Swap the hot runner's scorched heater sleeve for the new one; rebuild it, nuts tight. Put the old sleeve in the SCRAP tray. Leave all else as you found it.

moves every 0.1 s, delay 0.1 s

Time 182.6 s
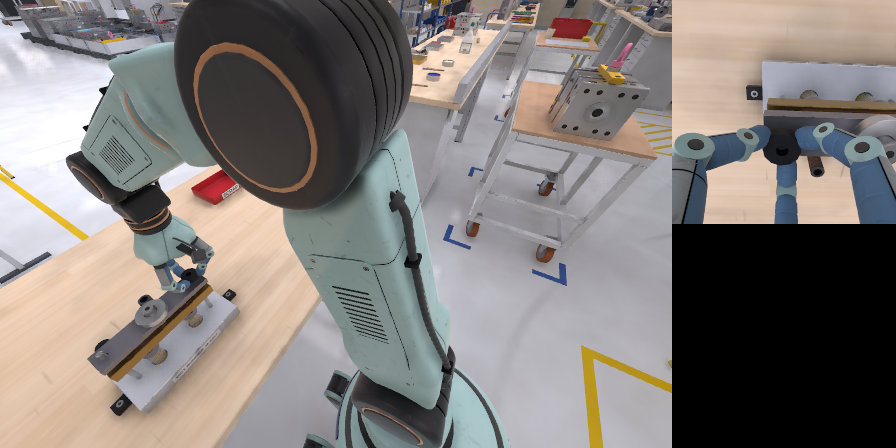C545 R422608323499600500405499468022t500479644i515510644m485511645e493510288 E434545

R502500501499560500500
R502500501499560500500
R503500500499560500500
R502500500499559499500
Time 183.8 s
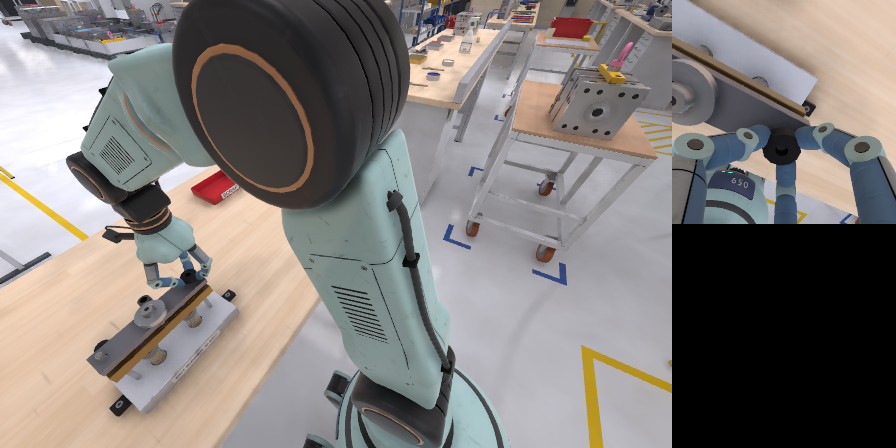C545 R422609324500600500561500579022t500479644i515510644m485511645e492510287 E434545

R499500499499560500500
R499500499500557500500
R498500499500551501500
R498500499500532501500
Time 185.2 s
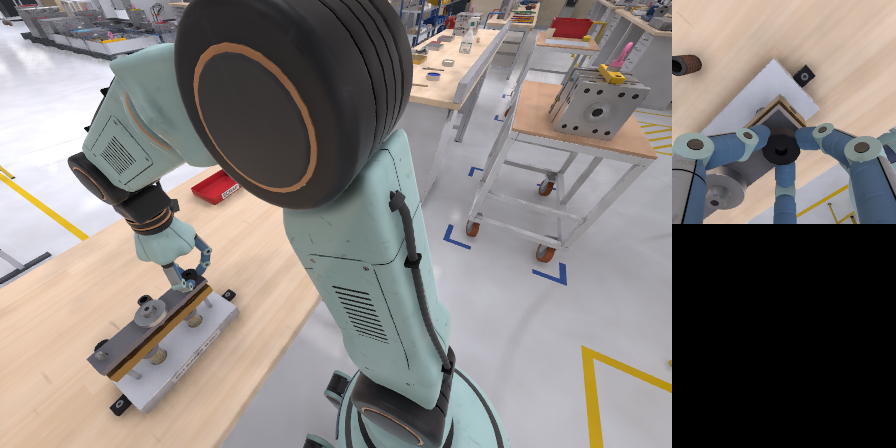C545 R422609324500600500597500476022t500479644i515510644m485510644e493510287 E434545

hold
R498500500500497500500t500525486i472481478m529479477
R498500500500492500500t500508497i491494496m509493496
R498500500500486500500t500499500i501500500m499500500
R498500500500480500500t500497500i502501500m498501500
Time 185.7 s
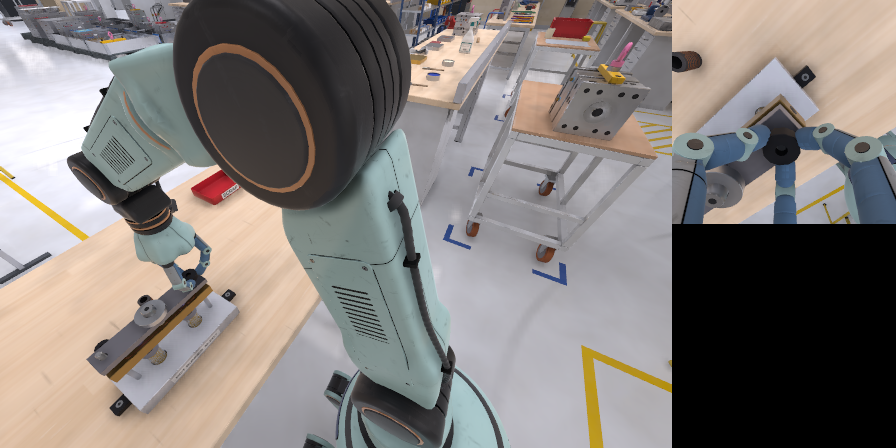C545 R422608324500600500599500484024t500478645i515511645m484511645e492510288 E434545

R498501500500472500500t500495500i505502500m495503500
R499501500500463500500t500492501i509503501m492504501
R499500500500453500500t500495502i510502501m492504501
R500500500501445500500i507502501m495502501
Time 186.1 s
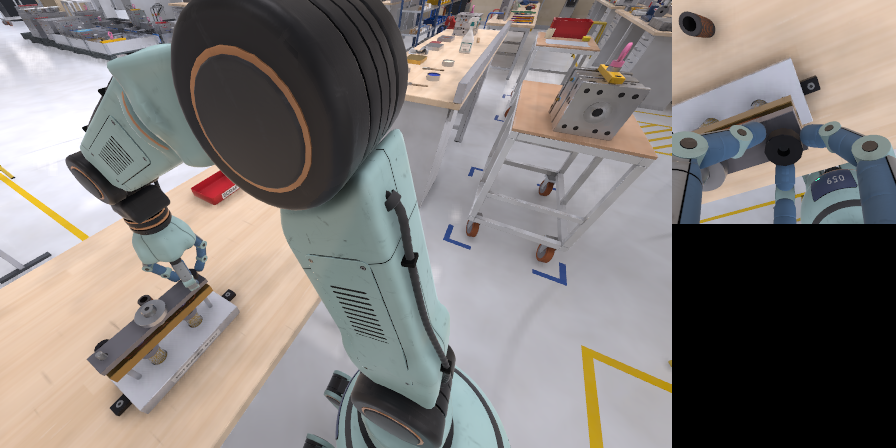C545 R422609324500600500595500531038t500471645i522514646m477514646e492510288 E434545

R500500500501442501500i503501501
R500499500500440500500
R501499500500440500500t500499500
R500500500500440500500i499500500
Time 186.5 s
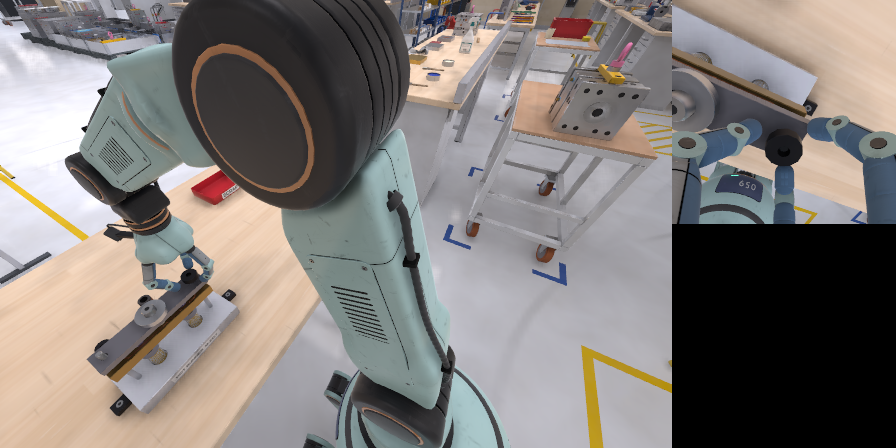C545 R422608324500600500538500593045t500470647i527515647m474515647e492510288 E434545

R500500500500441500500
R500500500500440500500
R500500500500441500500
R500500500501441500500
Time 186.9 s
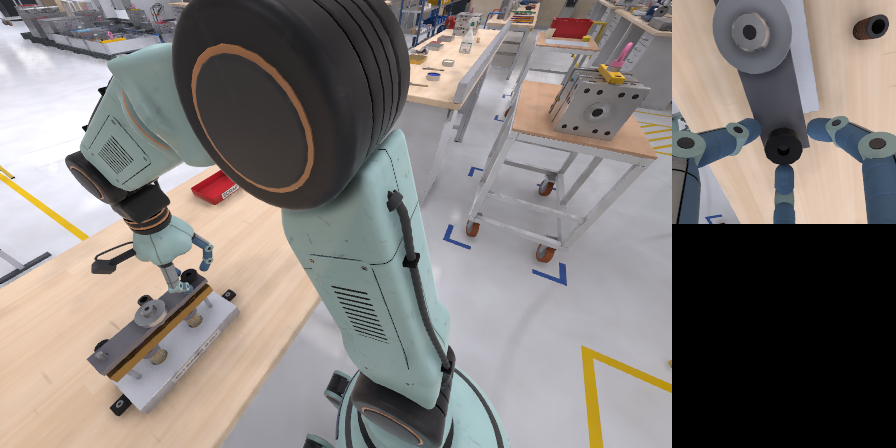C545 R422608324500600500461500592045t500469647i527515647m474515647e492510288 E434545

R500500500501441500500
R500500500500441500500
R500500500500440500500
R500500500500440500500
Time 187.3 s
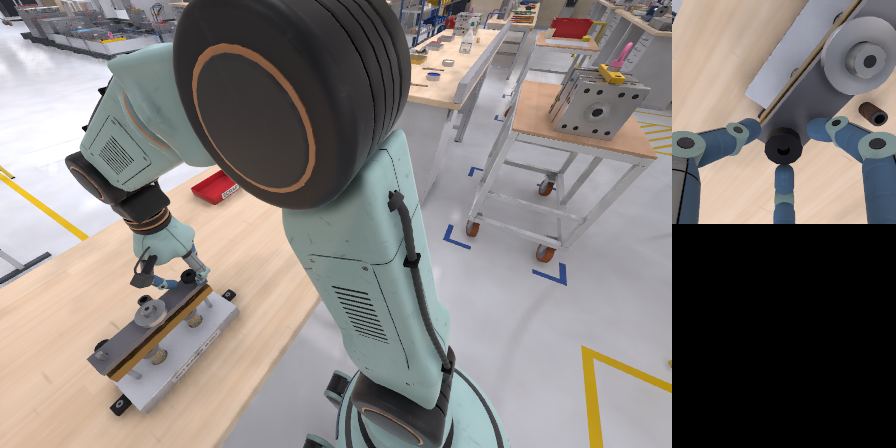C545 R422608324500600500402500517045t500469647i526515647m474515647e492510288 E434545

R500499500501440500500
R500499500501441500500
R500500500501441500500
R500500500500440500500
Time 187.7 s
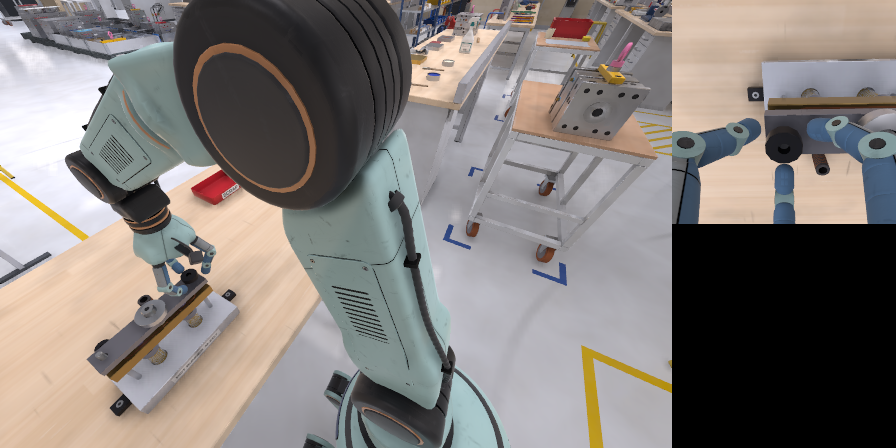C545 R422608324500600500425500434045t500469647i526515647m474515647e492510288 E434545

R500500500500440500500
R500500500501440500500
R500500500501440500500
R500499500501441500500
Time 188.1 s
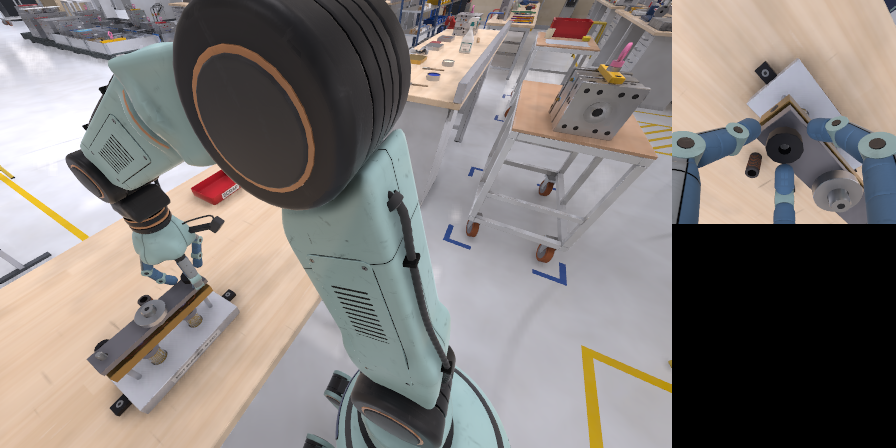C545 R422608324500600500505500400045t500469647i526515647m474515647e492510288 E434545

R500500500500443500500
R500500500500449500500
R500500500500469500500
hold
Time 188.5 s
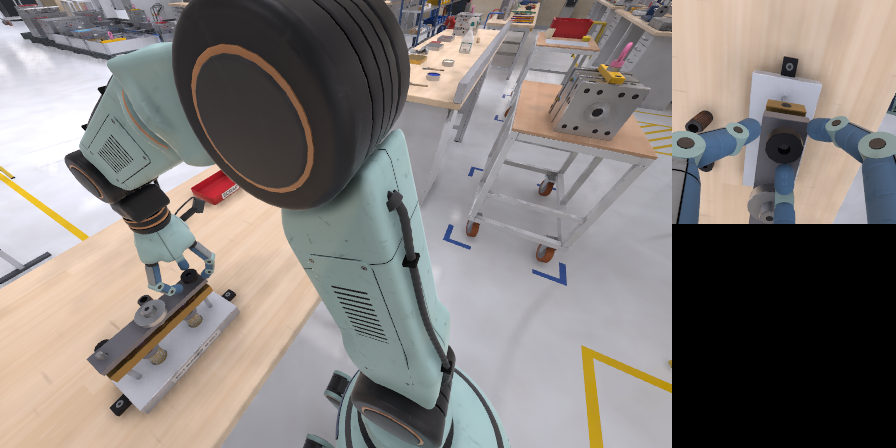C545 R422608324500600500574500432045t500469647i526515647m474515647e492510288 E434545

hold
hold
R500500500500504500500t500511500i491495500m509495500
R500500500500508500500t500510497i487492495m512493495
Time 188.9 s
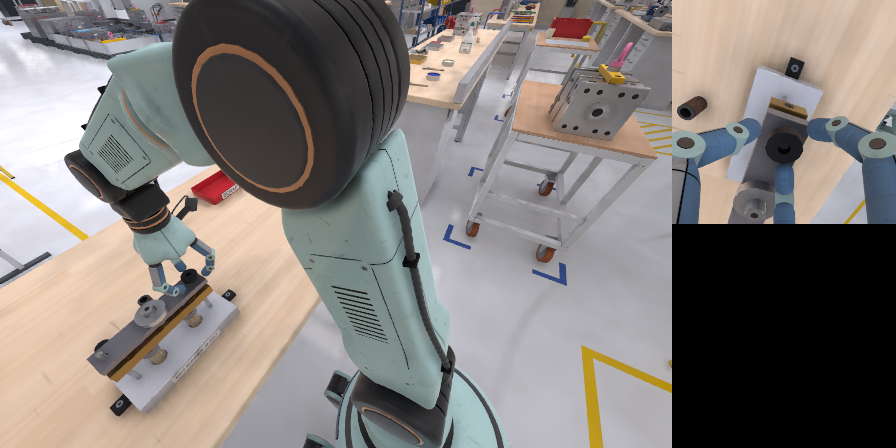C545 R422608324500600500576500435045t500469647i526515647m474515647e492510288 E434545

R500500500500514500500t500504500i496498500m503498500
R500500500500520500500t500502499i497498499m502498499
R500499500500528500500t500517493i479488489m520488490
R500500500500536500500t500531482i463479471m536479472
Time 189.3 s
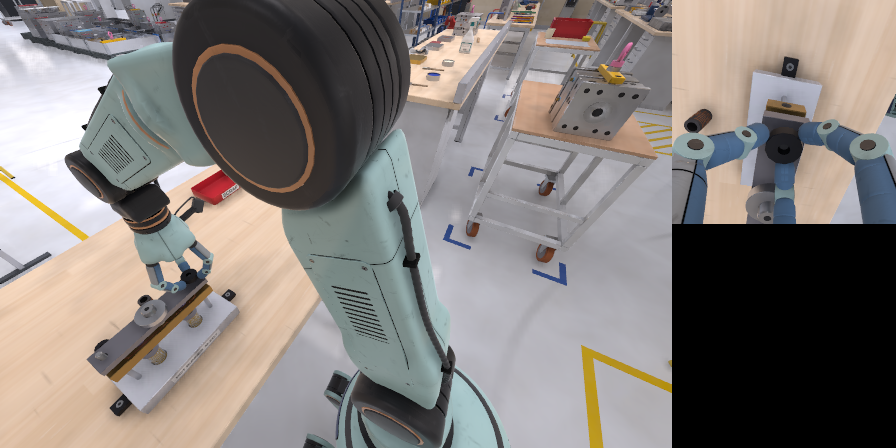C545 R422608324500600500558500418028t500478646i519511646m481511645e492510288 E434545

R500500500500547500500
R500499500500554500500t500525486i469483477m528481478
R500499500500558500500t500528483i466481473m531478474
R500499500499560500500t500531480i463479468m535476469
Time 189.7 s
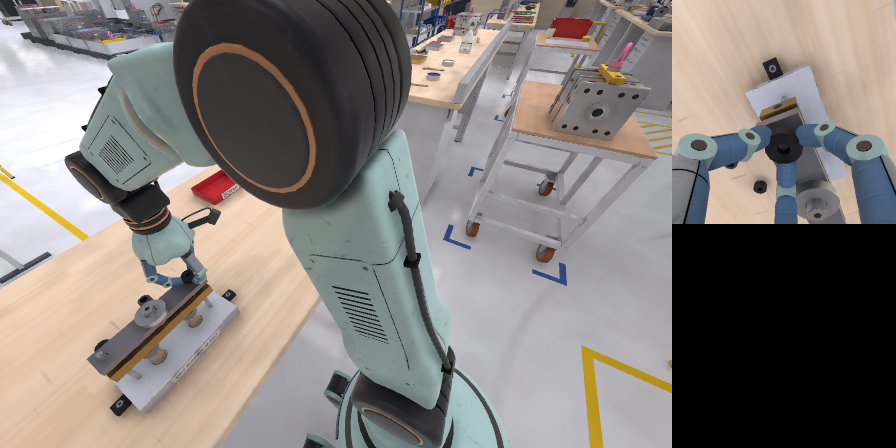C545 R422608324500600500489500401023t500480645i517510645m484512645e493510287 E434545

R500499500499561500500t500534476i460477462m537475463
R500499500500560500500
R500499500500559500500
R500499500499560500500m537474464
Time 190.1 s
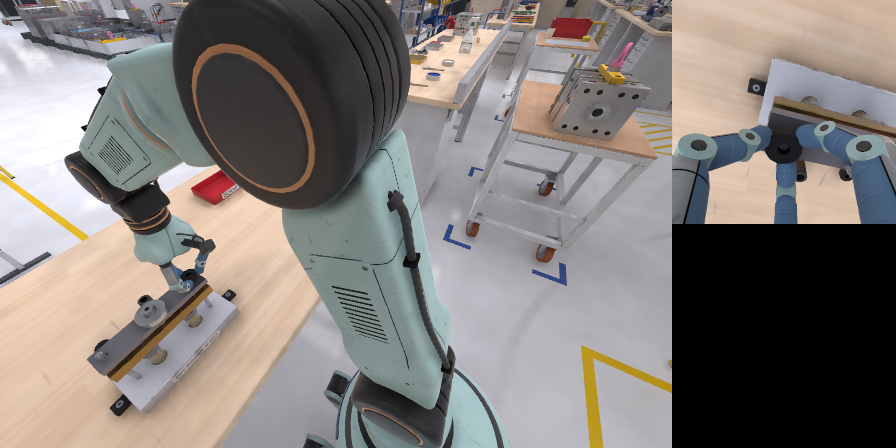C545 R422608324500600500416500446023t500481645i517510645m485511644e492510287 E434545

R500499500499561500500
R500499500500559500500
R500499500500559500500
R500499500500560500500
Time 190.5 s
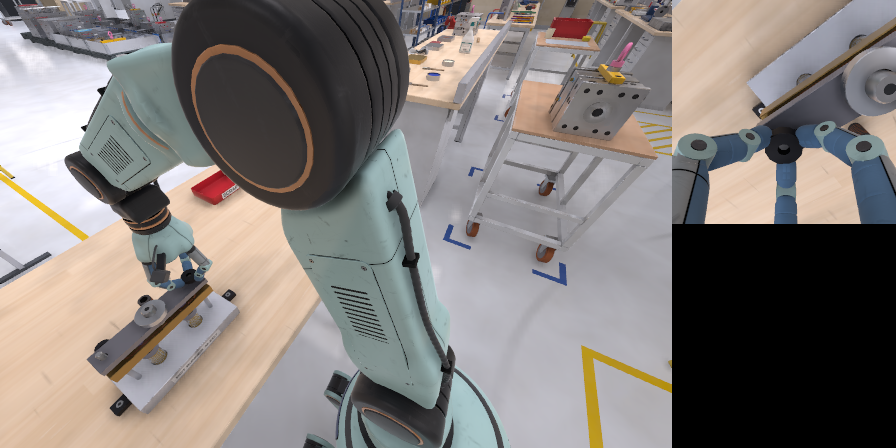C545 R422608324500600500405500532023t500481645i517510645m484511644e492510288 E434545

R500499500500561500500
R500499500500559501500
R500499500499559501500
R500499500499560500500
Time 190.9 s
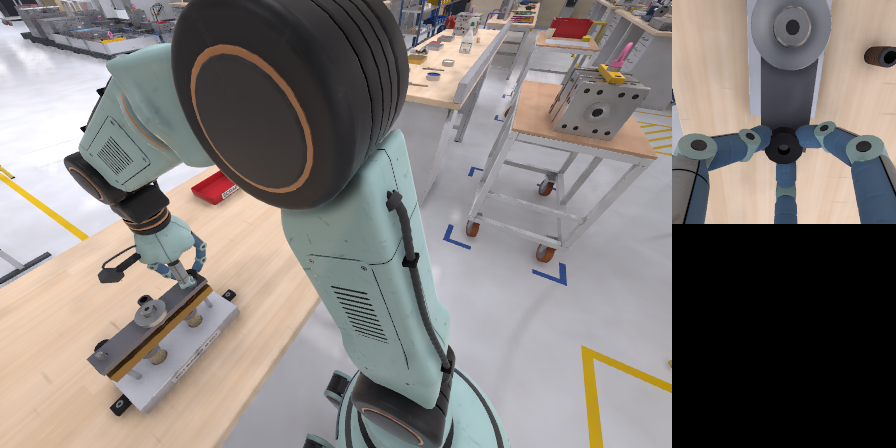C545 R422608324500600500465500594023t500481645i517510645m484511644e492510288 E434545

R500499500500560500500
R500499500500560500500
R500499500500559500500
R500499500500559500500
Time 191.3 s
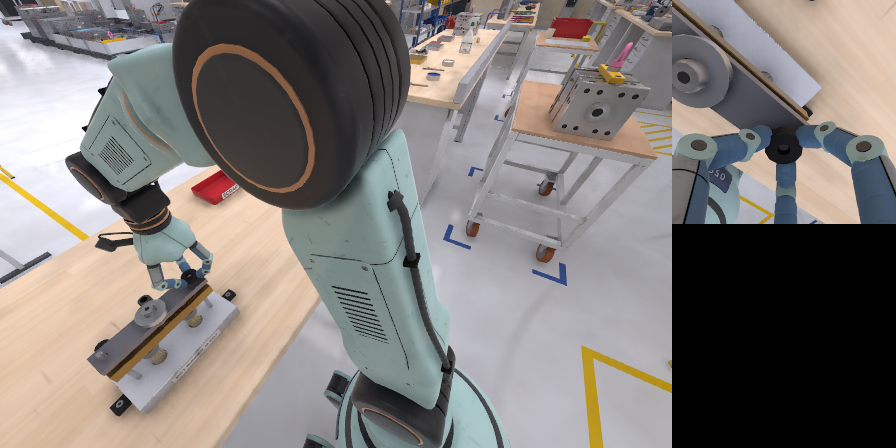C545 R422609324500600500552500585023t500481645i517510645m484511644e492510288 E434545

R500499500500559500500t500533477m536473464
R500499500500560500500
R499499500500559500500
R499499500500552500500
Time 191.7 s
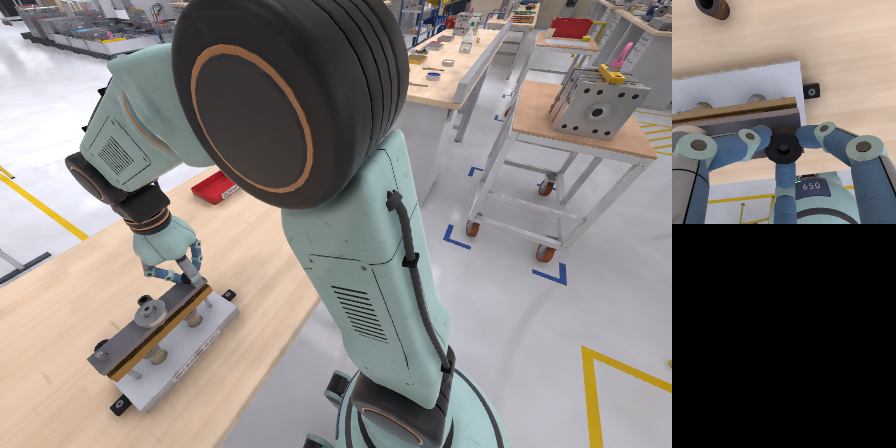C545 R422609324500600500599500514023t500481645i516510645m484511645e492510288 E434545

R500499500500532501500
R500499500500511501500
R499499500500502500500
Rt500529481i466478470m533476470
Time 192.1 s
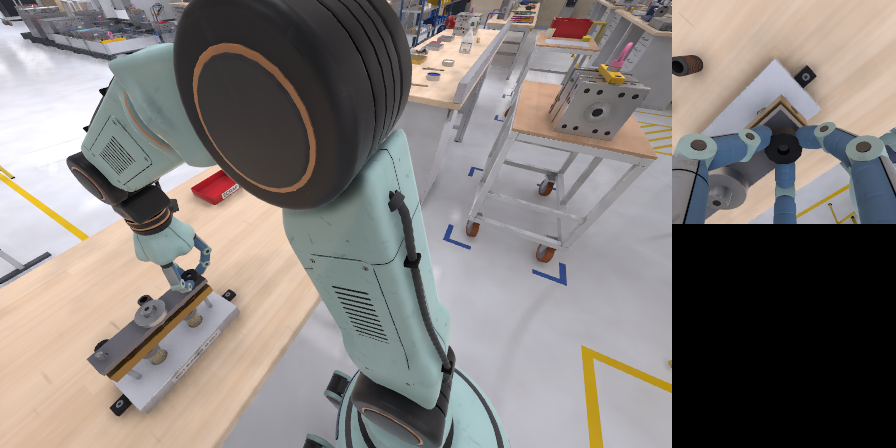C545 R422609324500600500597500475023t500481645i516510645m484511645e492510288 E434545

Rt500526485i470480476m529477476
R499499500500499500500t500521489i474483482m525482482
R499499500500496500500t500508496i490494495m509493495
R499499500500492500500t500499500i500501500m499500500
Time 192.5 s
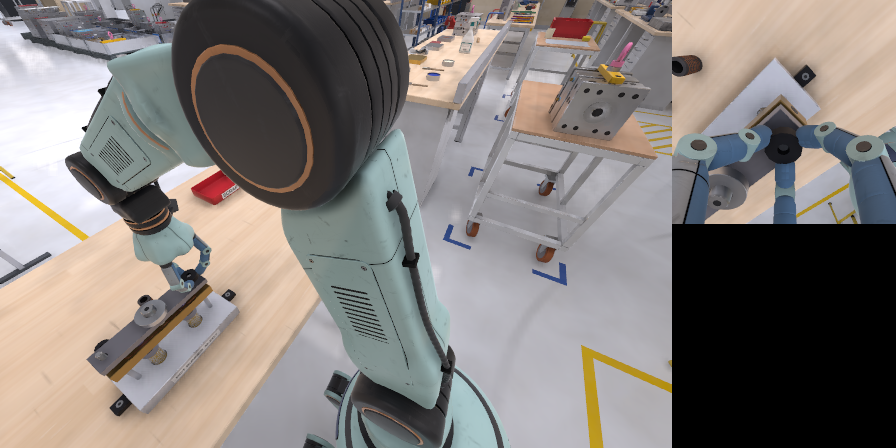C545 R422608324500600500597500477024t500480645i517511645m483511645e492510288 E434545

R499499500500486500500t500497500i502501500m498501500
R500500500500480500500t500496500i504501500m497502500
R500500500500471500500t500492501i508502500m494504500
R500500500500463500500i509503500m494503501
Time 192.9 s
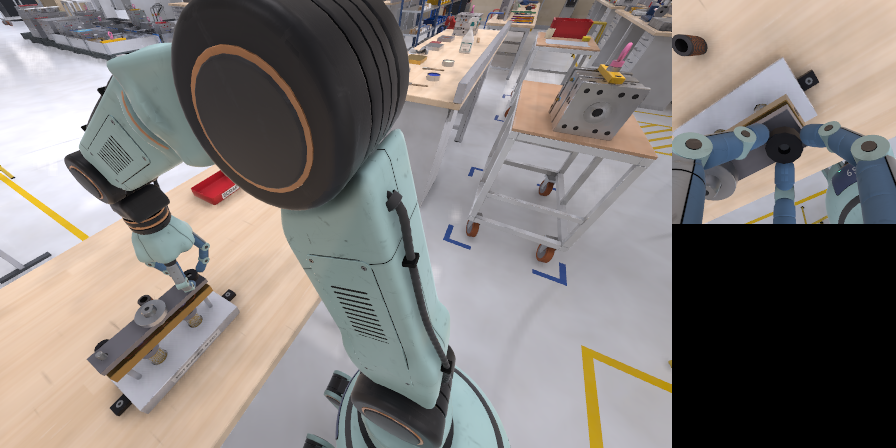C545 R422608324500600500600500507034t500475645i521513646m479513645e492510288 E434545

R500500500500454500500i505502501m495502501
R500500500500445500500
R500500500500440500500
R500500500500440501500
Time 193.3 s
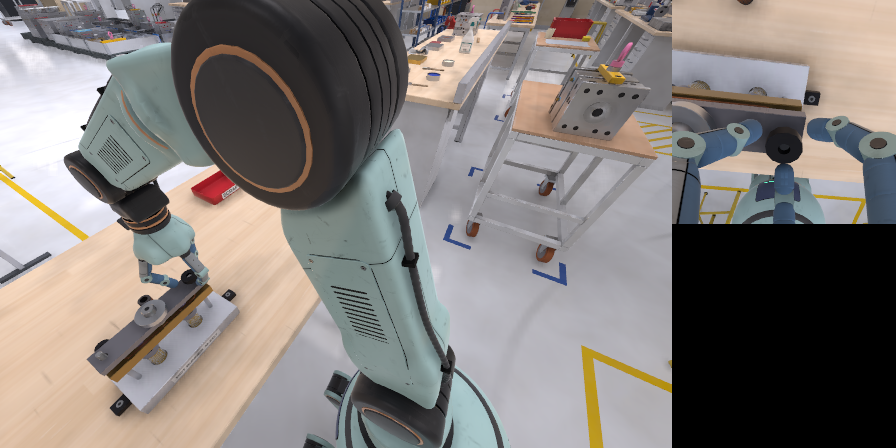C545 R422608324500600500566500575044t500470646i527515647m474515646e492510288 E434545

R500500500500440501500t500499501
R500500500501441500500
R500500500501440500500
R500500500500441500500
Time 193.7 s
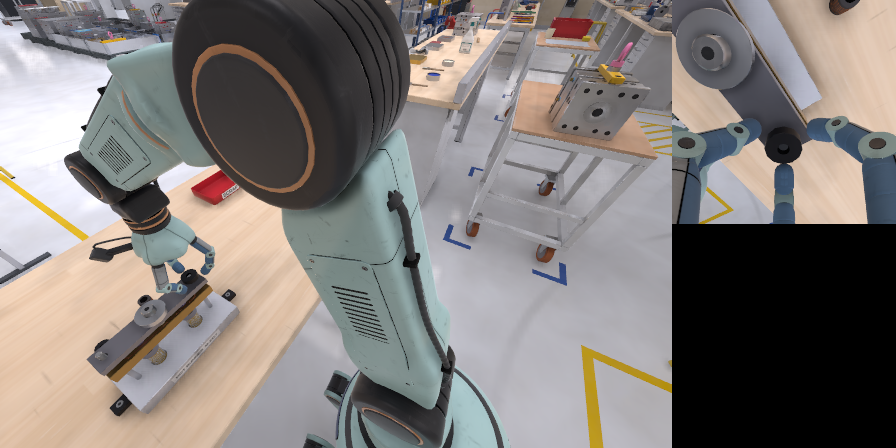C545 R422608324500600500494500600044t500469647i526515647m474515646e492510288 E434545

R501500500500441500500
R500500500500441500500
R500500500501440500500
R500501500501440500500
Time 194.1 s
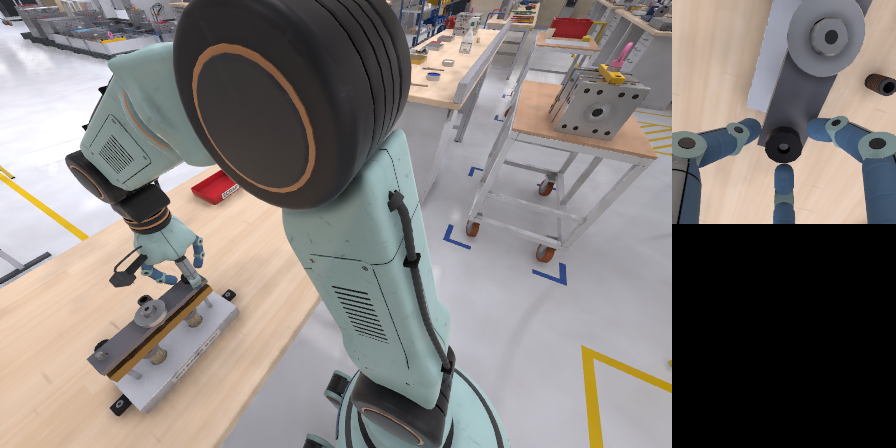C545 R422608324500600500413500549044t500469647i526515647m474515646e492510288 E434545

R500500500500440500500
R500500500500440499500
R500500500501441500500
R500500500501441500500
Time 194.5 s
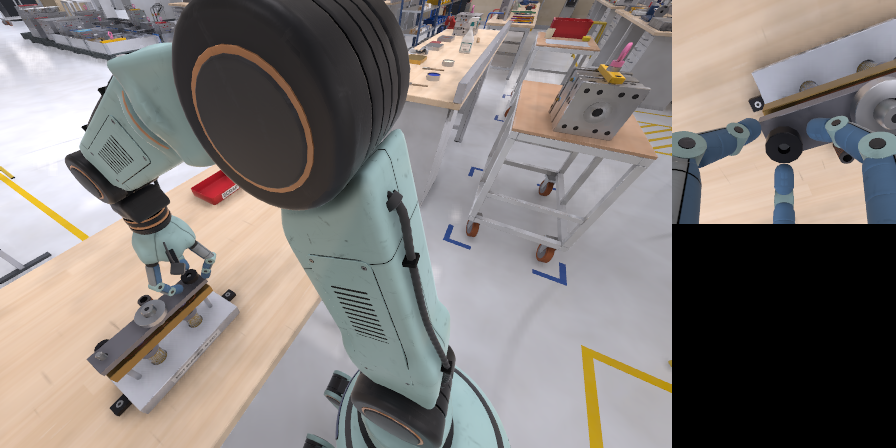C545 R422608324500600500407500463044t500469647i526515647m474515646e492510288 E434545

R500500500500440500500
R500500500500440500500
R500500500500440500500
R500500500501440500500
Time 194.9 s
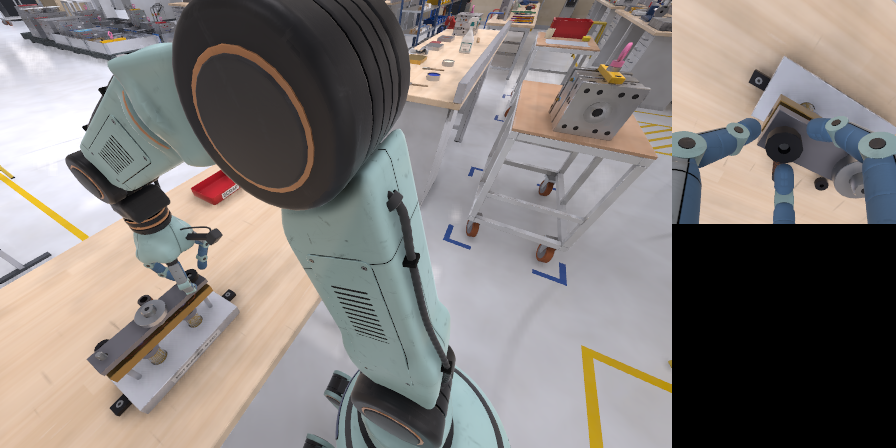C545 R422608324500600500471500404044t500469647i526515647m474515646e492510288 E434545

R500500500501440500500
R500500500500441500500
R500500500500444500500
R500500500501449500500
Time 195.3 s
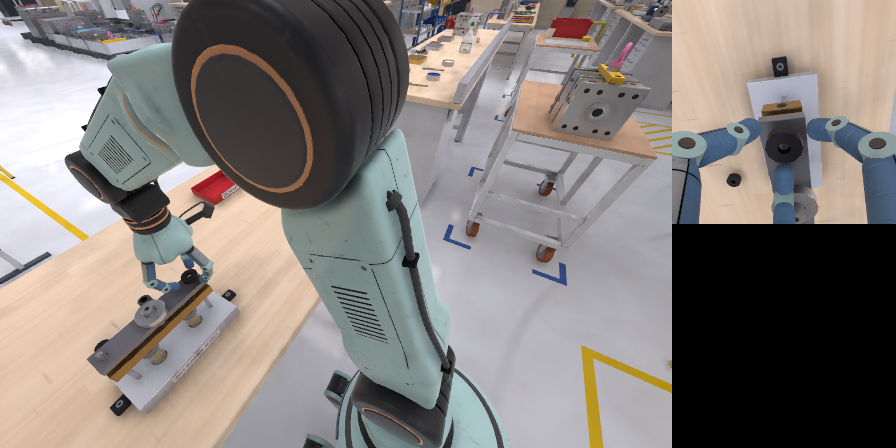C545 R422608324500600500546500411044t500469647i526515647m474515646e492510288 E434545

R500500500500468500500
R500500500500489500500
hold
hold
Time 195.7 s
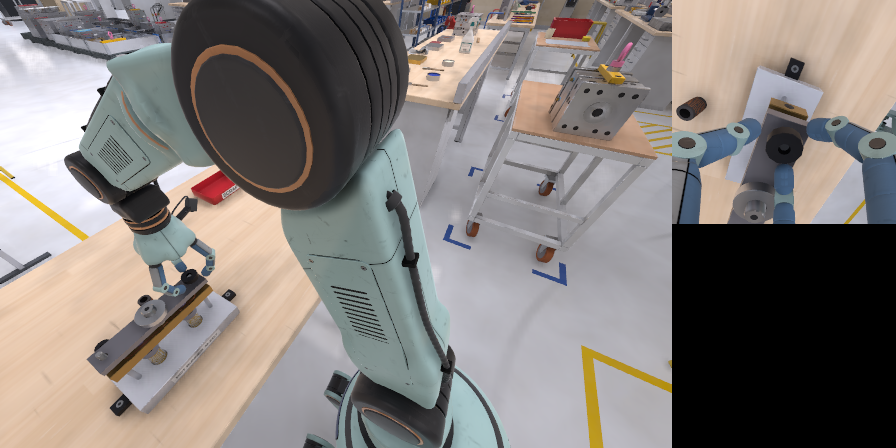C545 R422608324500600500576500435044t500469647i526515647m474515646e492510288 E434545

R500500500500504500500t500506500i495497500m504497501
R500500500500508500500i491495500m508495501
R500500500500514500500t500506500i495497500m504498500
R500500500500520500500t500506500i495497500m505497500
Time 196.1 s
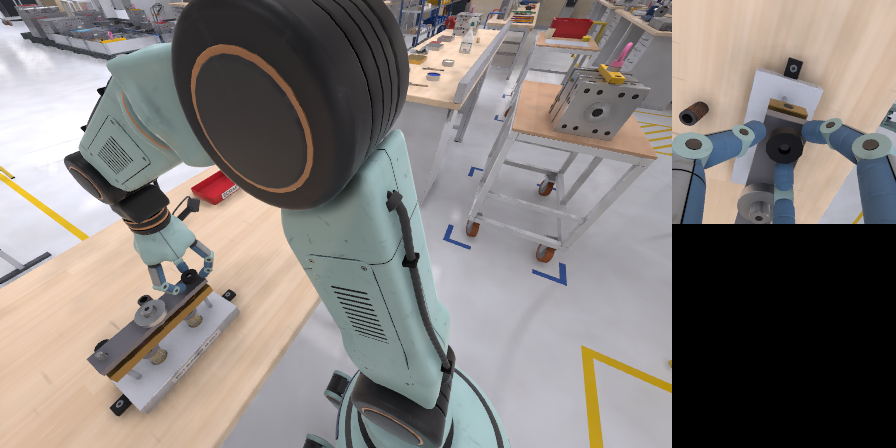C545 R422608324500600500568500427032t500475647i520512647m479512647e492510288 E434545

R500500500500528500500t500506498i494497497m507496497
R500500500500536500500t500516492i479488488m521488488
R500500500500547500500t500519490i475486484m525485484
R500499500499555500500t500513494i482491491m517488490
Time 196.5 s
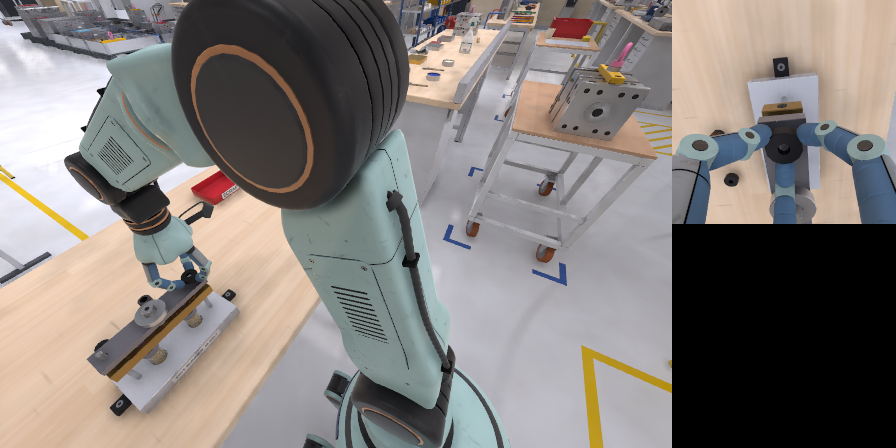C545 R422609324500600500522500402024t500480646i518510646m483511646e492510288 E434545

R500499500499560500500t500518491i476487486m523484485
R500499500500560500500t500522487i471484480m527481480
R500499500500559500500t500525485i468482477m530480476
R500499500500560500500t500526485i468482476m531479476
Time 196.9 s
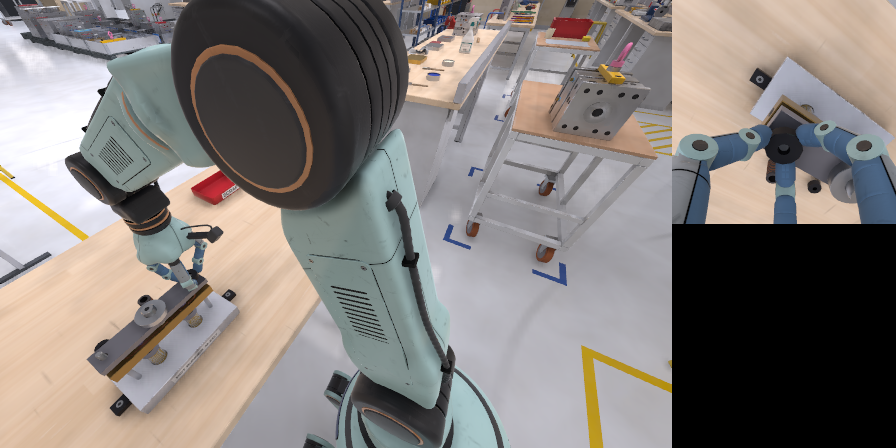C545 R422609324500600500438500421023t500480645i518510645m484511646e492510288 E434545

R500499500500561500500m531479475
R500499500500559500500t500526484i467481475
R500499500499561500500
R500499500499559500500
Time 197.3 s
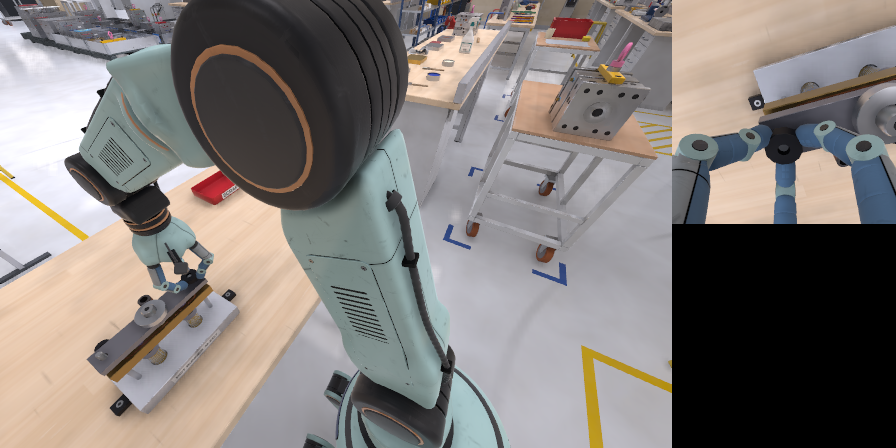C545 R422609324500600500400500500023t500480645i517510645m484511645e492510288 E434545

R500499500500559500500
R500499500500559500500m531478474
R500499500500560501500
R500499500500559500500
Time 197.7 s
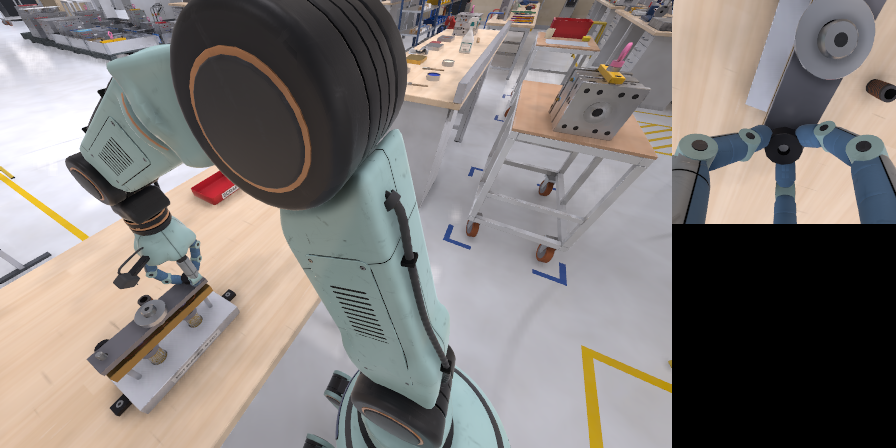C545 R422609324500600500428500570023t500480645i517510645m484511645e492510288 E434545

R500499500500561500500t500527483i467481474m532477473
R500499500500560500500t500528483
R500499500500560500500i467480473m533477472
R500499500499559500500m533477471
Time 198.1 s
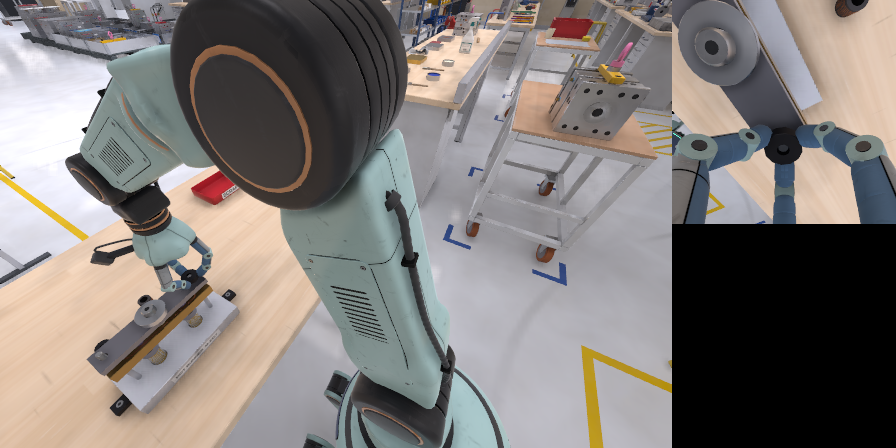C545 R422609324500600500510500599023t500480645i517510645m483510645e492510288 E434545

R500499500500559501500
R500499500500560500500
R500499499500560500500
R499499500500559500500
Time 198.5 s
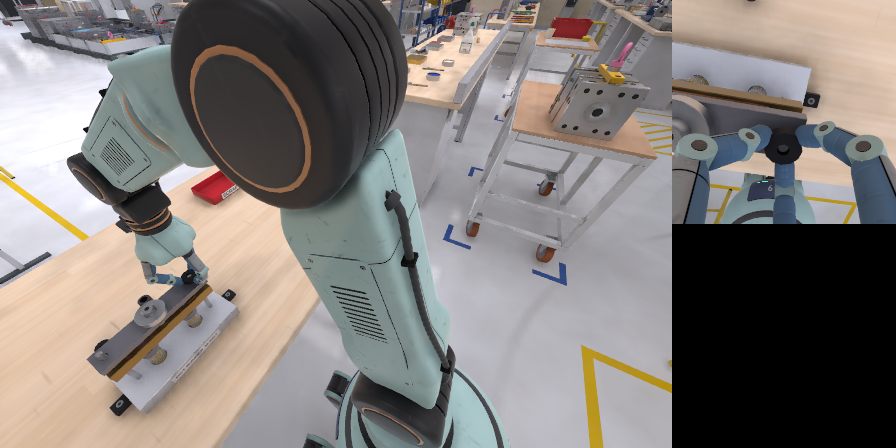C545 R422609324500600500589500545023t500480645i517510645m483510645e492510288 E434545

R499499500500558500500
R499499500500552500500
R499499500500532500500
R499498500500512500500
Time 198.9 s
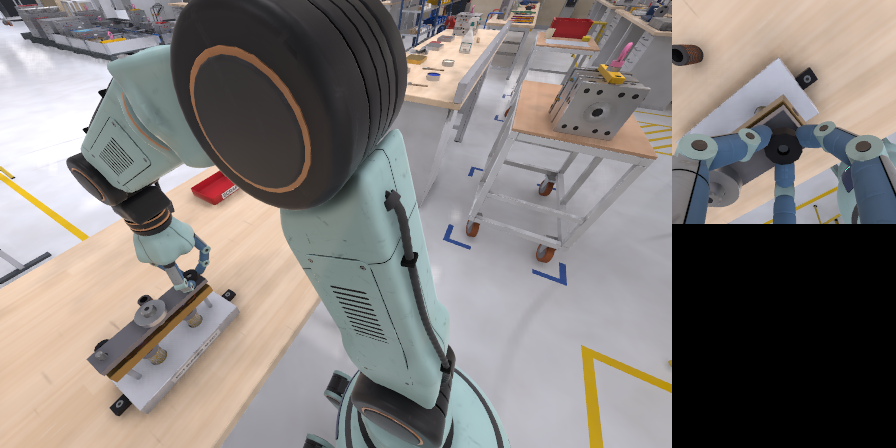C545 R422609324500600500598500480023t500480645i517510645m483510645e492510288 E434545

hold
hold
R499499500500495501500t500522488i474483482m527481481
R499499500500491501500t500508497i490494495m510493495
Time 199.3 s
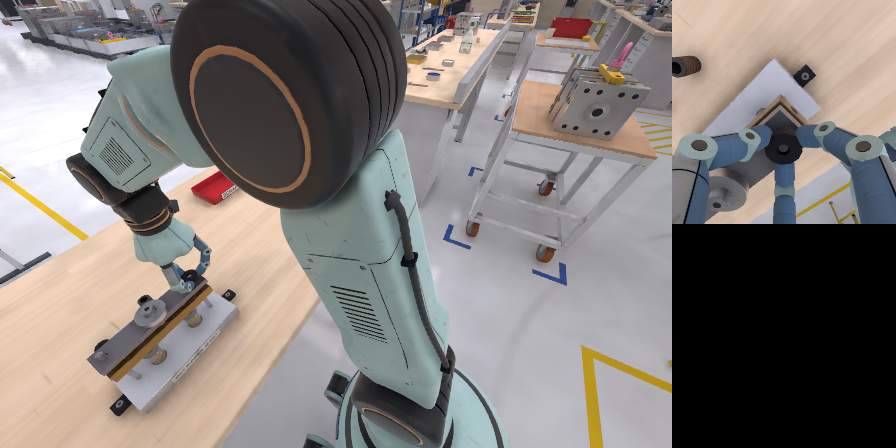C545 R422609324500600500597500477023t500480645i517510645m483510646e492510288 E434545

R499498500500485500500t500499500i501500500m499500500
R499499500500479500500t500497500i503501500m498502500
R500499500501472500500t500495500i504502500m497502500
R500500500501464500500t500491500i507503500m493504500
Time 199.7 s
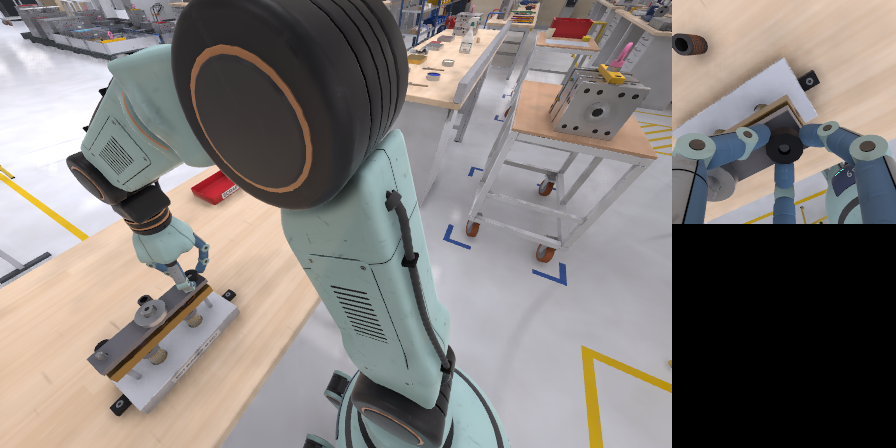C545 R422609324500600500600500507031t500477646i520512646m480512646e492510288 E434545

R500500500500453500500t500493501i507503500
R500500500500445500500i505502501
R500500500500442500500
R500500500500441500500
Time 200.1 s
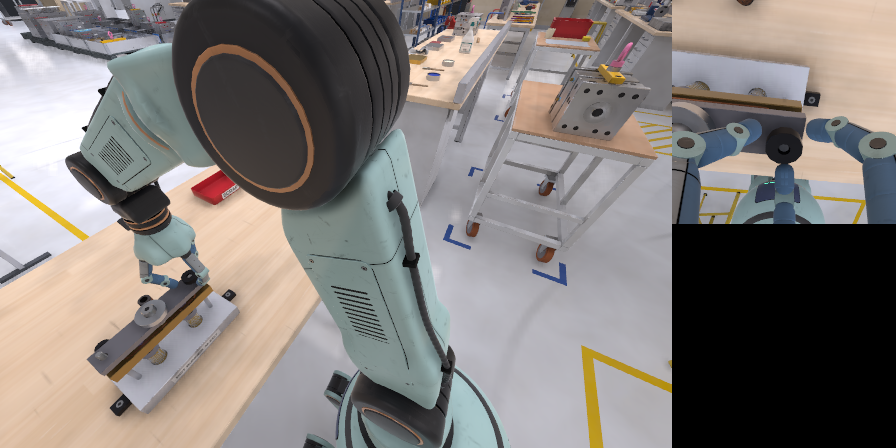C545 R422609324500600500567500574044t500470646i527515647m474515646e492510288 E434545

R500500500500439500500
R500500500501440500500
R500500500501441500500
R500500500500441500500
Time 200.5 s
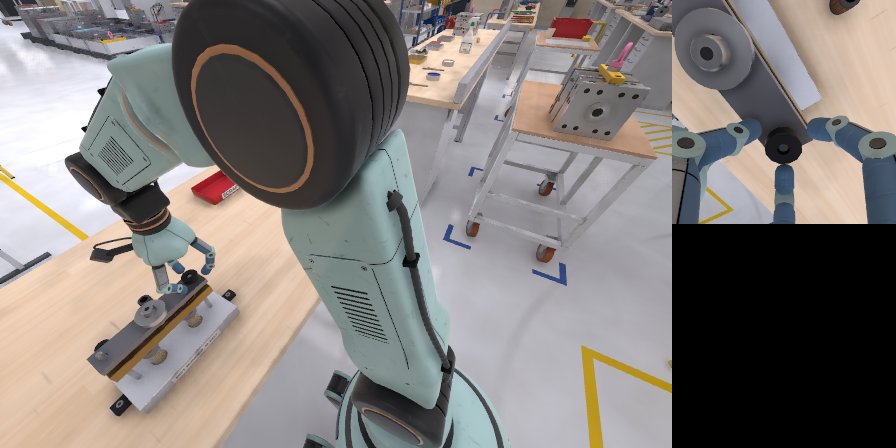C545 R422609324500600500484499599045t500470647i527515647m474516646e492510288 E434545

R500500500500439500500
R500500500500439500500
R500500500500440500500
R500500500501441500500
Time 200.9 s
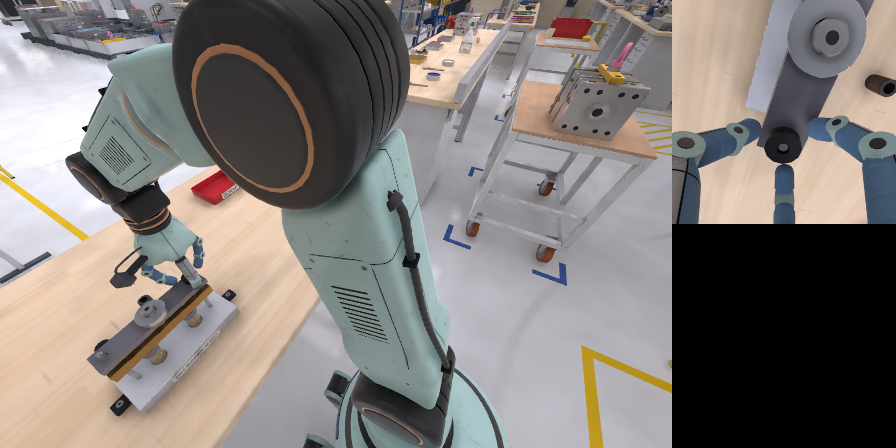C545 R422609324500600500418500558045t500470647i527515647m474516646e492510288 E434545

R500500500501441500500
R500500500500441500500
R500500500500441500500
R500500500501440500500
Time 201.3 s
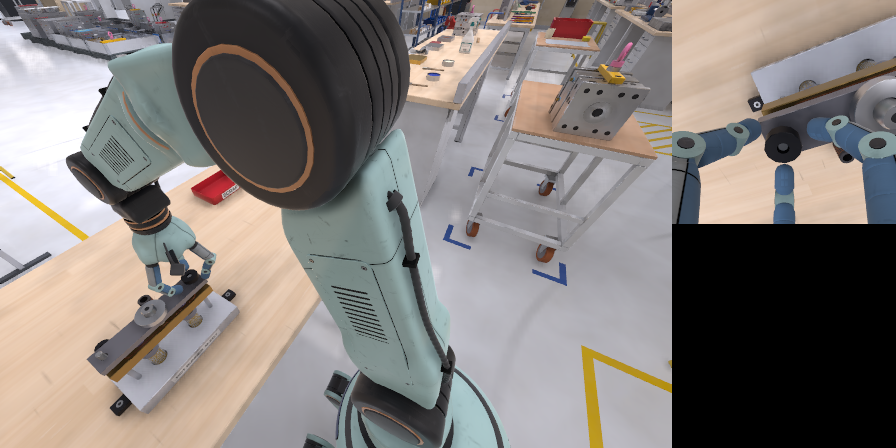C545 R422609324500600500407499462045t500470647i527515647m474516646e492510288 E434545

R500500500501441500500
R500500500501440500500
R500500500500441500500
R500500500500440500500
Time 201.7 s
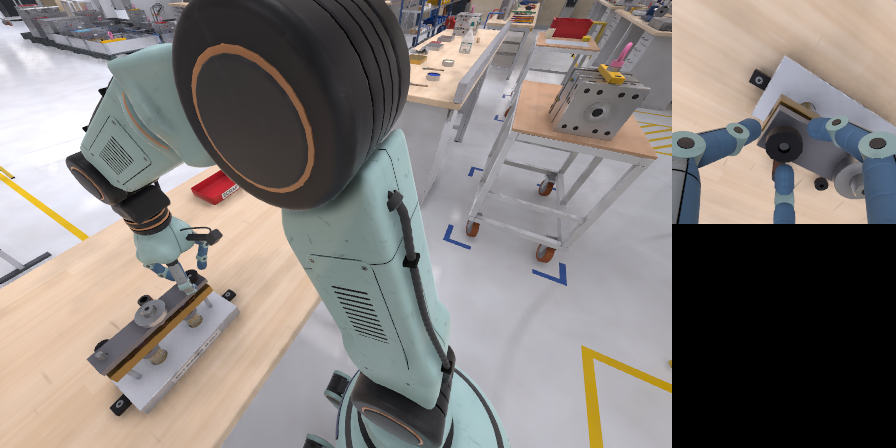C545 R422609324500600500461500408045t500470647i527515647m474516646e492510288 E434545

R500500500501440500500
R500500500501441500500
R501500500501443500500
R500500500500449500500
